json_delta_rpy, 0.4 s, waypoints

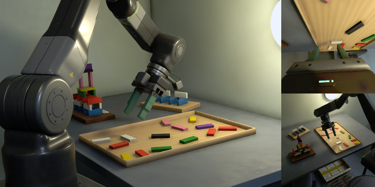R 464 194 866, -62 5 -78, -6 -100 -1, 60. Camera -334 -836 1194, 61 76 -20, 77 -63 -5

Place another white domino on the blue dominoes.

{"arm": {"position": {"x": -49.2, "y": -37.5, "z": -25.5}, "rotation": {"roll": 0.4, "pitch": 13.2, "yaw": -2.4}, "grip": 0.54}}
